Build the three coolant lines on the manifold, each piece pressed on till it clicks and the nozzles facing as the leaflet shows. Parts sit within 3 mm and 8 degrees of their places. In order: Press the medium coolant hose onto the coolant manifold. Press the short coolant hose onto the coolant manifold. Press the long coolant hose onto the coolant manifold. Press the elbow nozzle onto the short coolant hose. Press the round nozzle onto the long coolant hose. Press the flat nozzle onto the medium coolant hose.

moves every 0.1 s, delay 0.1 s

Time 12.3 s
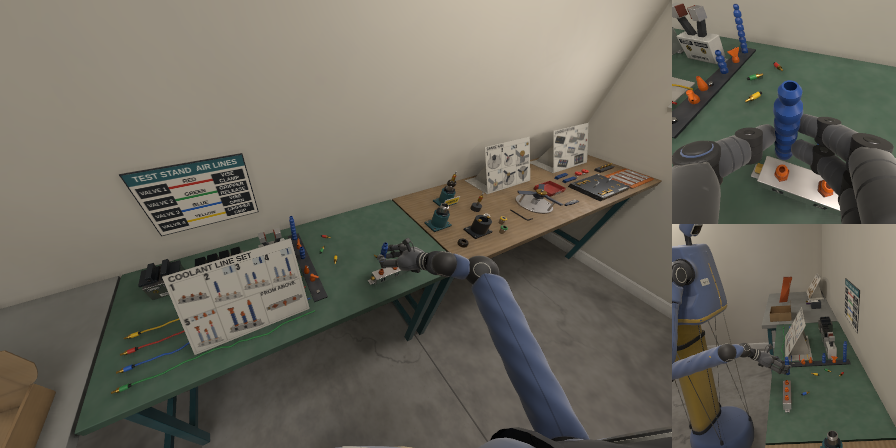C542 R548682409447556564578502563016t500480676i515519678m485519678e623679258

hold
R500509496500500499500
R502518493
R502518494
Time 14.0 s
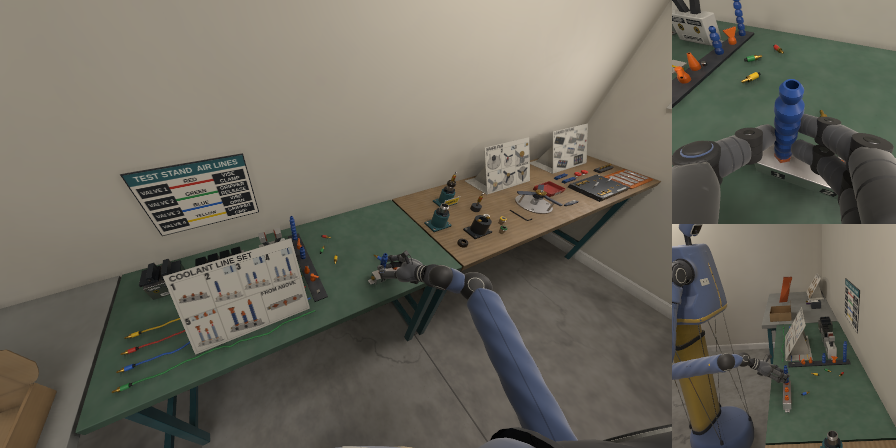C542 R550695408447556564578501563016t500481676i515519678m485519678e620682251

R499496499
hold
hold
R499498499t500509497i500493498m500493498
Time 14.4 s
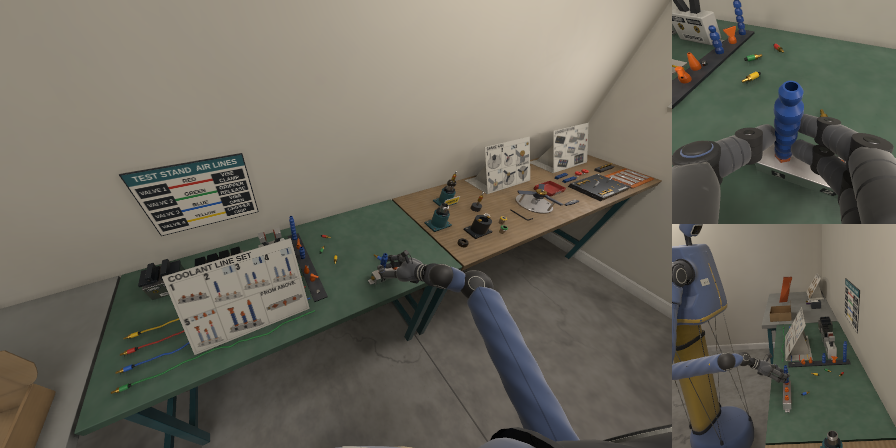C542 R549695407448557563577501563016t500481676i515519678m485519678e620681251

Rt500500499i500499500m500499500
R499499499t500499500i500502500m500501500
Rt500498500i500503500m500503500
Rt500497500i500504500m500504500
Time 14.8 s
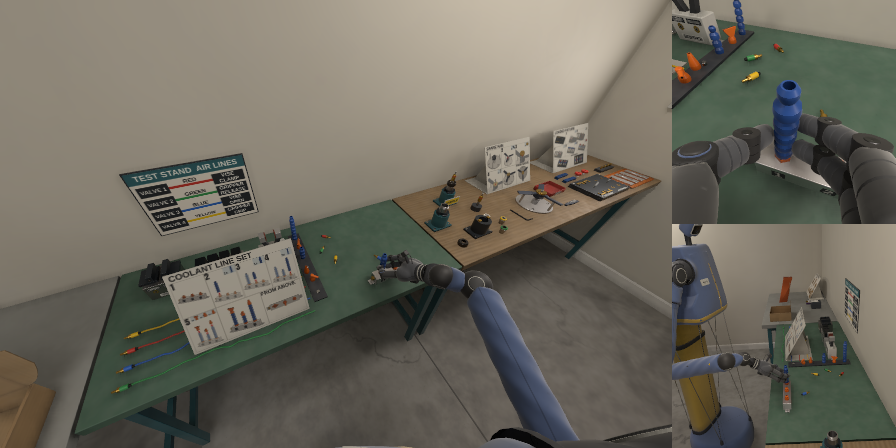C542 R549695408448557563578501563020t500478676i515521678m485521678e620682251

Rt500495500i500505500m500507500
Rt500494500m500505500
Rt500496500i500503500
R501497497t500496500i500504500m500504500e500501500
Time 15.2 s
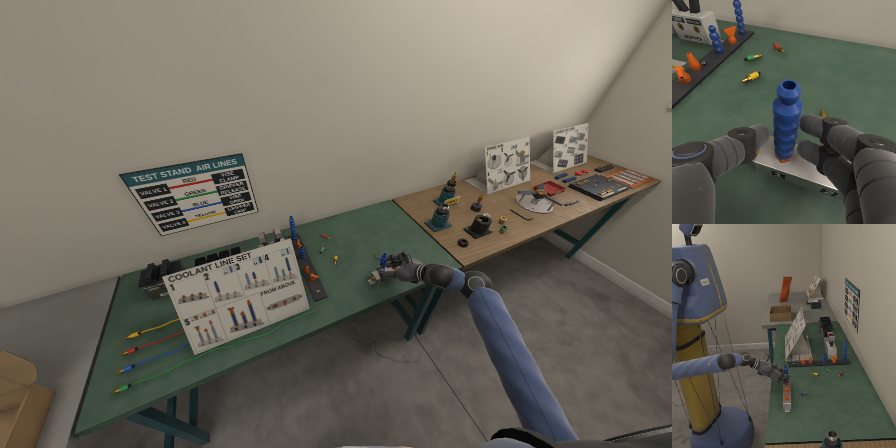C542 R549695408448557563578501563032t500472676i515526678m485526678e620682251

R506491491m500503500e505498495
R510485485
R512483481
R509482480500499500500
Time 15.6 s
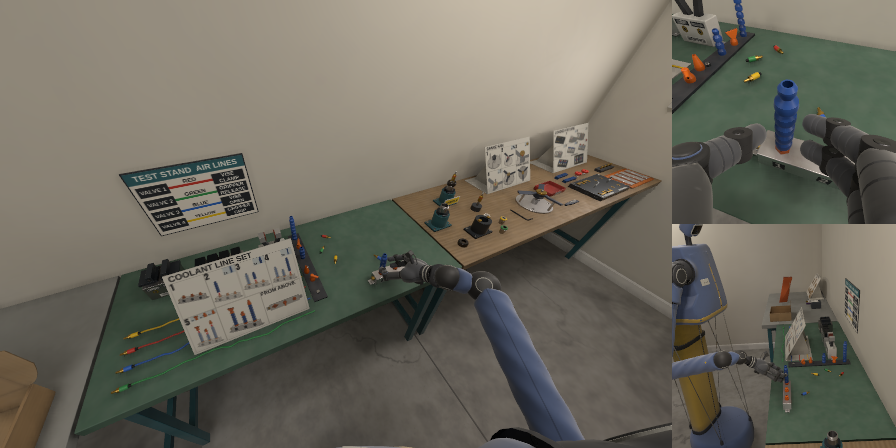C542 R553690402448557563578501563037t500470676i515529678m485529678e624680247

R500478481500499498500
R489477481499499496500
R473476485499499495500
R460478490500499495500
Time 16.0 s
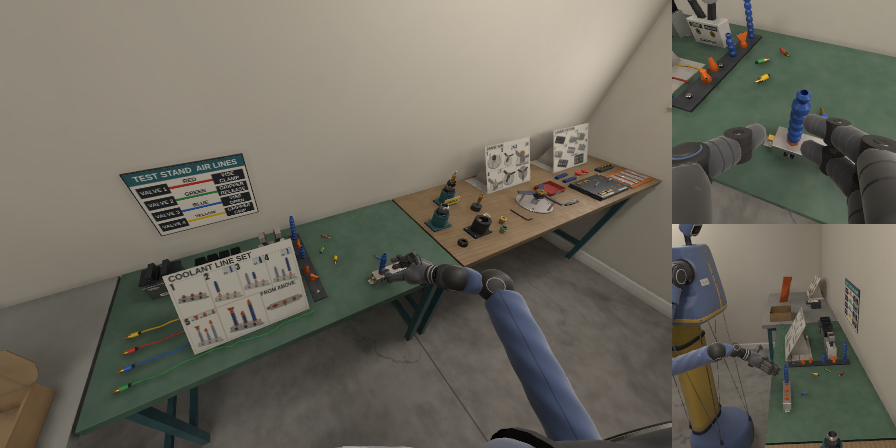C542 R549681395450560563577497564037t500470676i515529678m485529678e628677248

R453483500501499498500
R452488508502498501500
R452491513503498503500
R453494516504498504500e460518514
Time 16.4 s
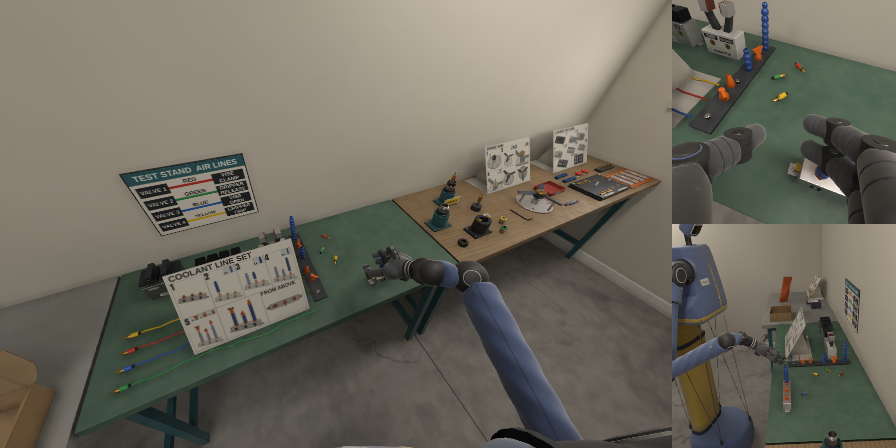C542 R529675397449558564576495565037t500470676i515529678m485529678e617682258

R453499517503498504500
R454503518502498503500
R455508519501498502500
R456512521500498501500
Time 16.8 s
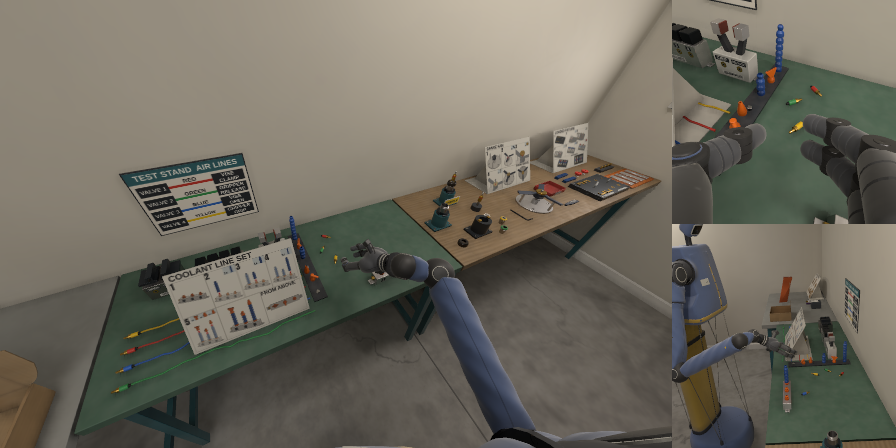C542 R508677406445554563574497567037t500470676i515529678m485529678e600688266

R457515521500498500500
R458518521499498500500
R460520520498498500500
R461521520498498499500
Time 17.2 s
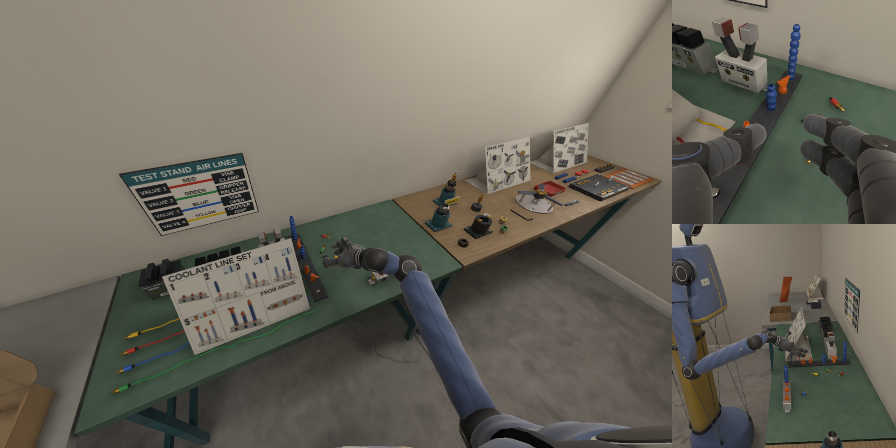C542 R490685416442555560571499570037t500470676i515529678m485529678e585690275

R463523520498498499500
R466523519498499499500
R476521514
R486517509
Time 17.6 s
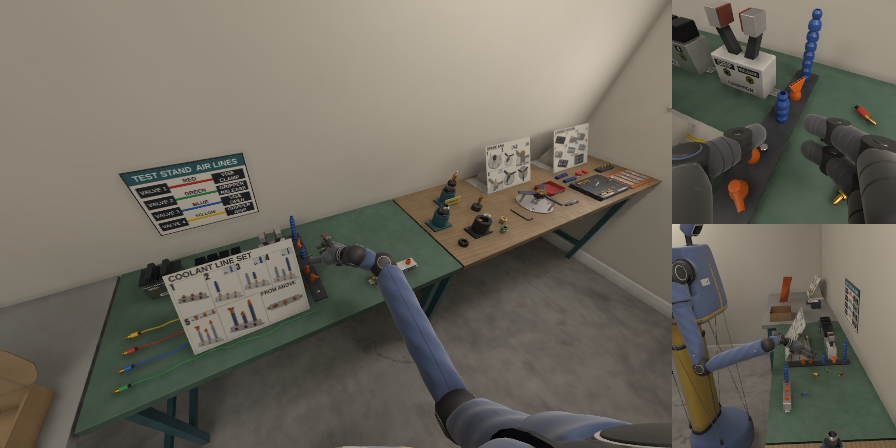C542 R476694424441558557569500572037t500470676i515529678m485529678e575690282

R494510503500500500500
hold
hold
hold
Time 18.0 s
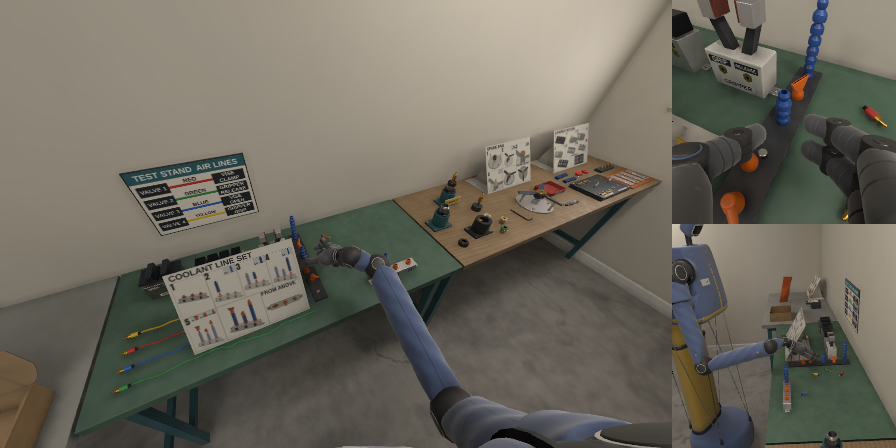C542 R474697426441558557569500572037t500470676i515529678m485529678e574690282

hold
R498500500
R491506506
R484512512
R481515515
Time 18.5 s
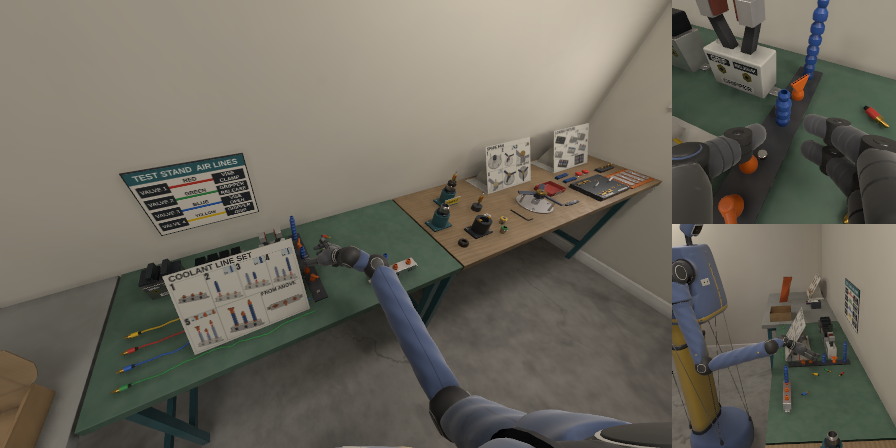C542 R471699428441558556569500572037t500470676i515529678m485529678e571690284

R482515514
R484513512t500503499i500497499m500497499
R487511511t500502500i500497500m500496500
R488510510t500504500i500495500m500495500
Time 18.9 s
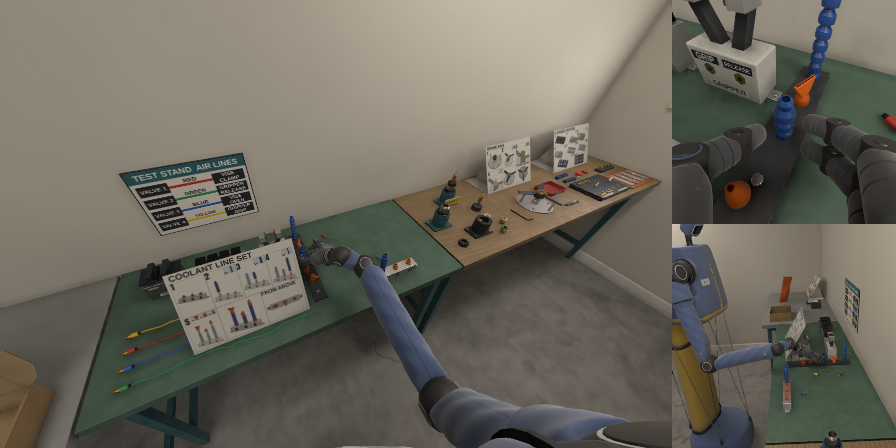C542 R464706434441558556569501572035t500471676i515528678m485528678e566689288

R488510508t500503501
R492505504t500501500i500499500
R498500501t500508498i500494498m500493498
R500499499t500503500i500498500m500498500
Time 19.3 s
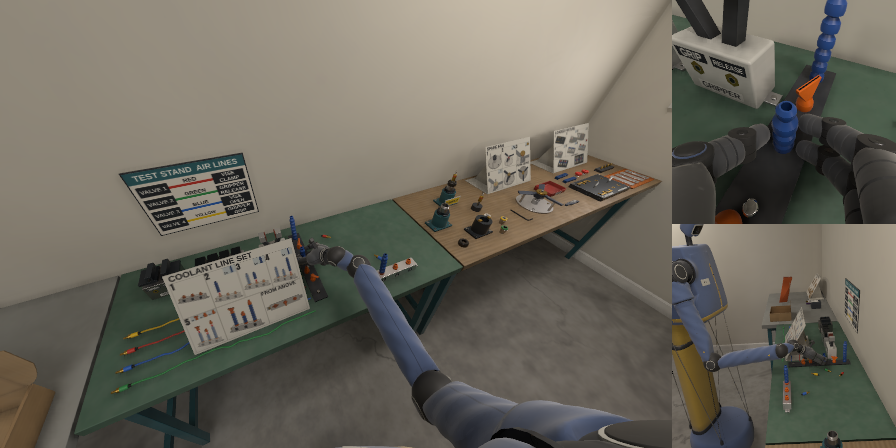C542 R461710438441558556569500572028t500474676i515524678m485524678e563688290

Rt500506499i500495499m500495499
Rt500510497i500492498m500492498
Rt500509497m500493498
Rt500509497i500492498m500493498
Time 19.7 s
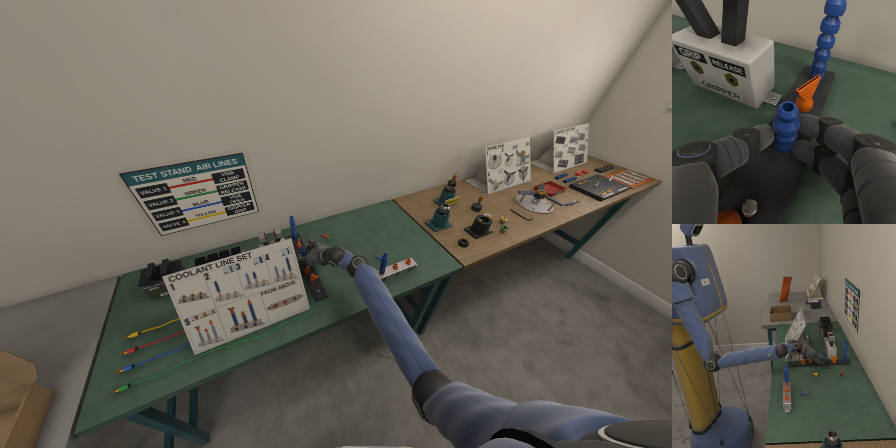C542 R461710438441558556569500572018t500480675i515520677m485519677e563688290

Rt500510497m500493498
R499498499501500500500t500511496i500491497m500491497
Rt500512496i500490497
Rm500490497
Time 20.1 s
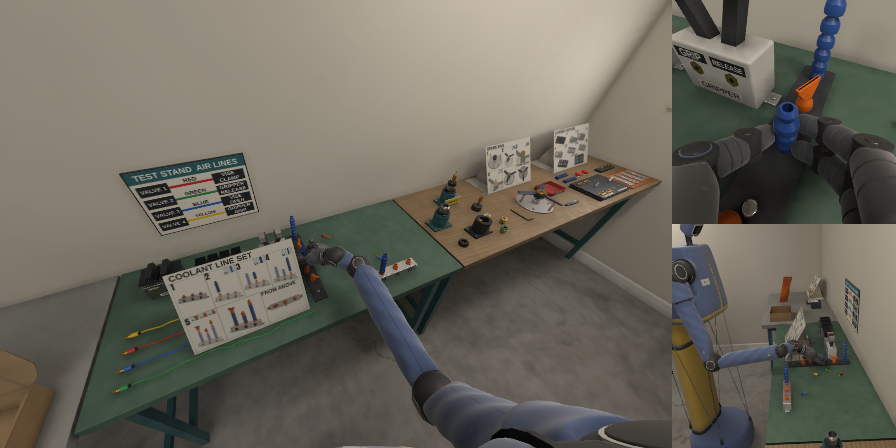C542 R461710438441557557569500572017t500480675i515519677m485519677e564688290

R499497499t500513495i500489497
R499486499m500490497e502497506
R500473499t500514495
R506467498500501501500t500515494i500488496m500489496
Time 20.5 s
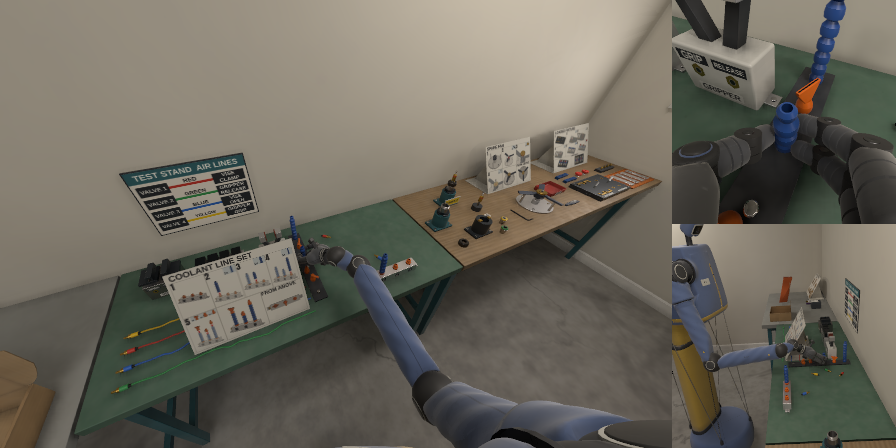C542 R461706438441557557569500572016t500480676i515519677m485518677e564688291

R513468497500501502500
R527472494500502503500t500516494i500487496m500488496
R540476492500503504500t500517493i500486495m500487495e522502491
R547480491500502503500
